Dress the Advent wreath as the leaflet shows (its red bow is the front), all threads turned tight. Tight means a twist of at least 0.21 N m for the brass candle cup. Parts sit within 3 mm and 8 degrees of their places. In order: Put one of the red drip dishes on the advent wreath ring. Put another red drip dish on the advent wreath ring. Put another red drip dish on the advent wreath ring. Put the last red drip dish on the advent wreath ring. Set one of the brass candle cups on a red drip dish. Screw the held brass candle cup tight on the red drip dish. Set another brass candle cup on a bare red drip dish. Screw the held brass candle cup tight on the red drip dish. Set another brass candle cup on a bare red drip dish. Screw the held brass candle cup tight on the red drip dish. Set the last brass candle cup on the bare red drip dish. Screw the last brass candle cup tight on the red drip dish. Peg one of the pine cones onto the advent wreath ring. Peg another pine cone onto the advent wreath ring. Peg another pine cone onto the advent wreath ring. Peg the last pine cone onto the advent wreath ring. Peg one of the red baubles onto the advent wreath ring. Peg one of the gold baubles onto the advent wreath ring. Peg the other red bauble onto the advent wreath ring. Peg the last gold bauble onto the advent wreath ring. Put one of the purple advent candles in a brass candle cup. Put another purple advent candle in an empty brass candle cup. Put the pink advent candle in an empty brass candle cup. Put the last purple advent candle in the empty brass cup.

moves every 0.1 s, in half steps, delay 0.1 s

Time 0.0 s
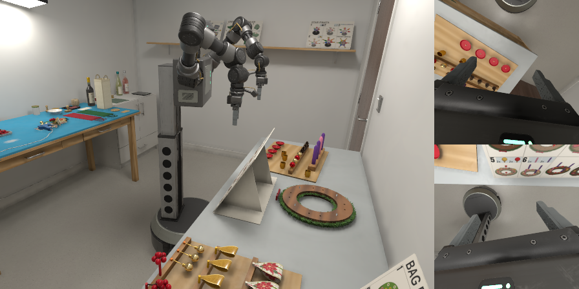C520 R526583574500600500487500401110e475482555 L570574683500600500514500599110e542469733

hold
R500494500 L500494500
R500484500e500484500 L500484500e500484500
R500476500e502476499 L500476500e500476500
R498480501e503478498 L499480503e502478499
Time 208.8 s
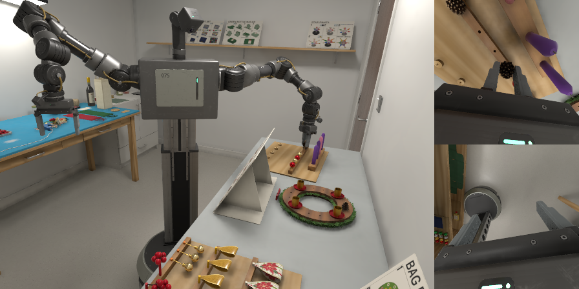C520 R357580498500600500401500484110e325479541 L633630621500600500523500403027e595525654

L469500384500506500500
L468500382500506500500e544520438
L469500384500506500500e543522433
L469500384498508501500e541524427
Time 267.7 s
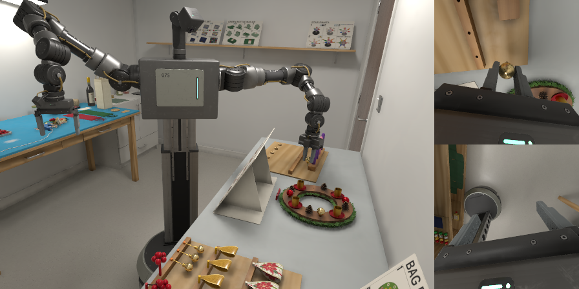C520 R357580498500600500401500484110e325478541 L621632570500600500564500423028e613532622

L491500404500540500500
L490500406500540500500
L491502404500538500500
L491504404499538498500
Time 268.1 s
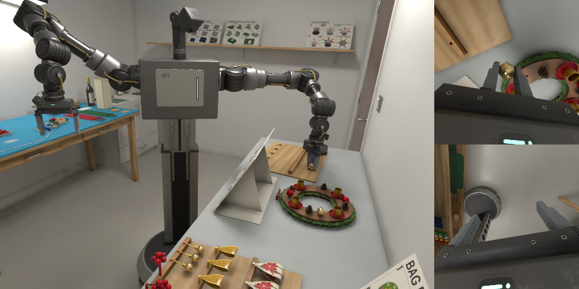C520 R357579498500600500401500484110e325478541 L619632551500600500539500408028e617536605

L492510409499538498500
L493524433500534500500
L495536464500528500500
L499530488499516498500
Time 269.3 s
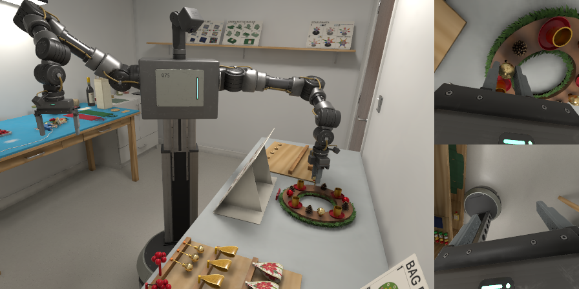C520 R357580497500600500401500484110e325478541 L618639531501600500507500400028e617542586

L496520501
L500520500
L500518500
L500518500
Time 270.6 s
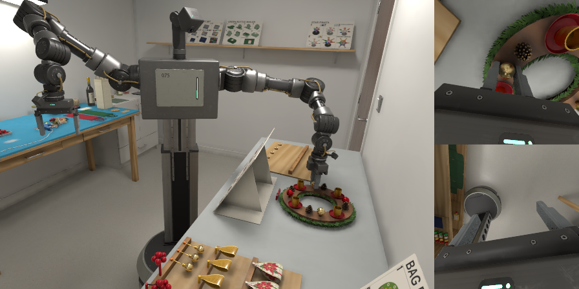C520 R357579498500600500401500484110e325478541 L617645532500600500507500400028e617545584

hold
hold
hold
R500496500 L498494501e500490497
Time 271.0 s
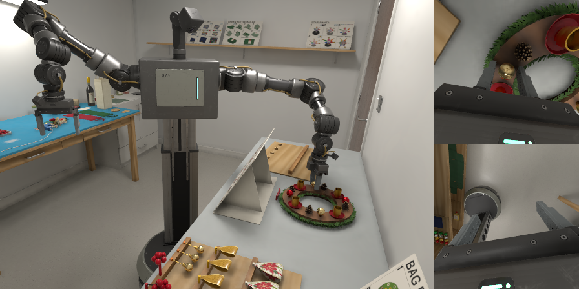C520 R357579498500600500401500484110e325478541 L617646532500600500507500400041e617545583

R500482500e497484500 L500482500e502476499
R500464500e498468501 L500464500e500460500
R500450500e501456504 L500452500e500454503
R498446501e502450506 L500446500e501452504
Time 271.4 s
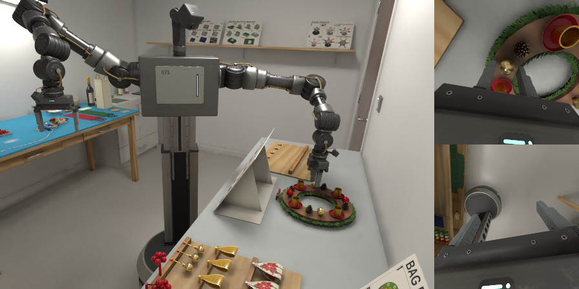C520 R357574497500600500401500484110e325475541 L617641532500600500507500400041e617541583

R498450501e502454503 L500450500e500454503
R500458500e499458498 L500458500e500456500
R500474500e497466492 L500474500e499464496
R500490500 L500490500
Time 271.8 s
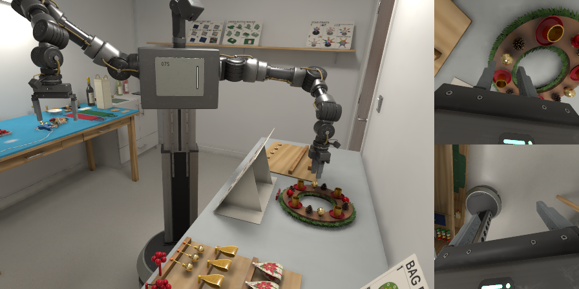C520 R357564498500600500401500484110e325464541 L617631532500600500507500400041e617530583

hold
hold
hold
hold
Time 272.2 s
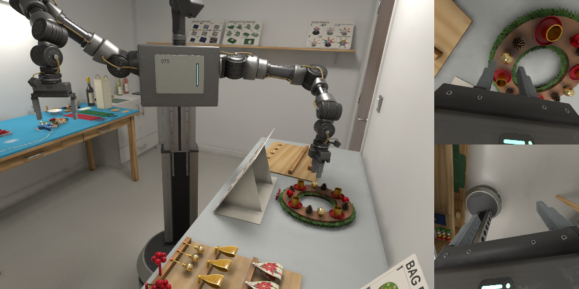C520 R357564497500600500401500484110e325463541 L617631532500600500507500400041e617529583

L503468508500500500496
L506438518
L514424542
L521432569
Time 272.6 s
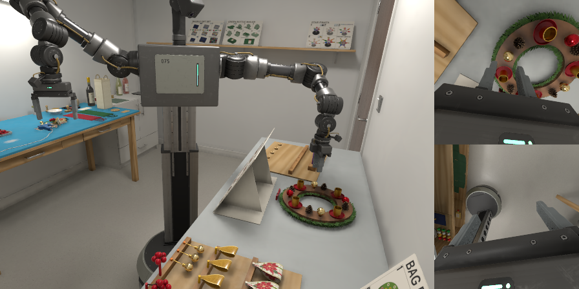C520 R357564497500600500401500484110e325463541 L618623534500600500507500400037e617527587

L530446587
L534464597
L535480601
L536488603
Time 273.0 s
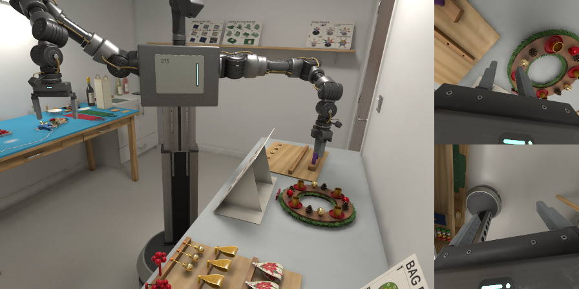C520 R357564498500600500401500484110e325463541 L624613552500600500507500400037e617521604

L536494603500500500500e481482589
L536498605
L536500605
L536500605
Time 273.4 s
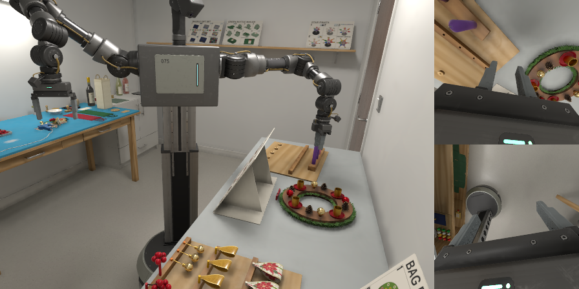C520 R357564498500600500401500484110e325463541 L631612573500600500507500400037e613517622

L536502603
L534506597e475488553
L525514578
L518522551
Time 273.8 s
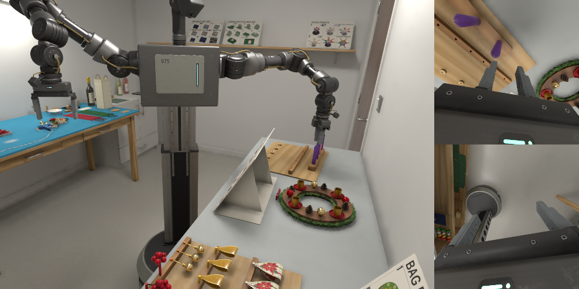C520 R357564498500600500401500484110e325463541 L639614595500600500507500400037e607513636

L509518526
hold
hold
hold
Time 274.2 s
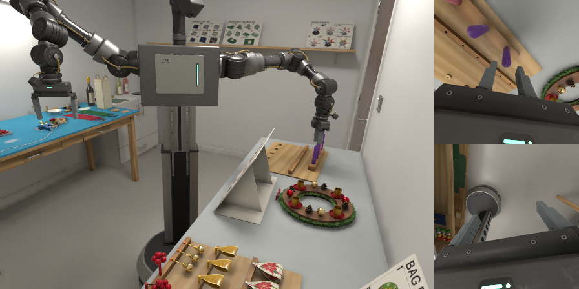C520 R357564498500600500401500484110e325463541 L640616598500600500507500400037e606513637

hold
L498520501
L497542502
L498556501
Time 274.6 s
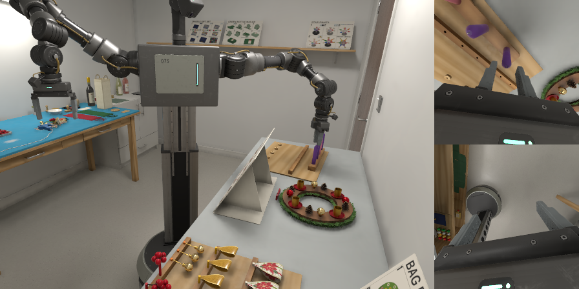C520 R357564498500600500401500484110e325463541 L639618598500600500507500400037e607513637

L500558500
L500558500e512526479
L499556498
L500540500
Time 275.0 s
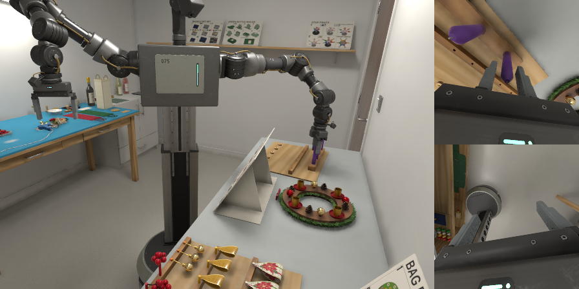C520 R357564498500600500401500484110e325463541 L639630598500600500507500400037e609517632

L498524501
L500510500
hold
hold
